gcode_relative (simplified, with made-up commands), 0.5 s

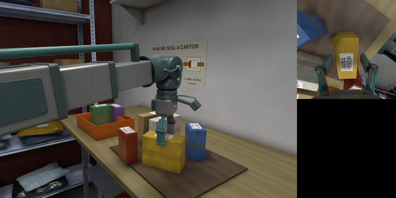R 701 98 956, 0 0 -100, -90 -44 0, 76. Base. Camera 283 -345 1203, 60 77 -19, 79 -61 1

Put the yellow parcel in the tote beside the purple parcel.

G91 G1 X-0.5 Y0.0 Z-1.0 A0.0 B0.0 C0.0 S52.4
